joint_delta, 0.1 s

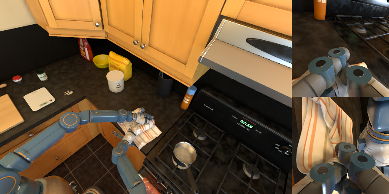R joints 29 83 53 103 10 -48 -66, 622 41 981, 83 37 -43, 51 -18 84, 0, tips 0 4 110, 24 1 116, -22 -8 110. L joints 19 86 45 50 -158 -9 -172, 787 18 999, 74 -58 -34, -50 -82 29, 0, tips 0 -2 112, 21 4 113, -23 -2 116. Torso joints 274. Camera 296 -293 1870, 53 41 -74, 67 -74 8

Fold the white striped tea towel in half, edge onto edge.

R487448484517503526464500t500507494i492489493m507499500 L501466489527508503517500t500490491i494505497m508511493
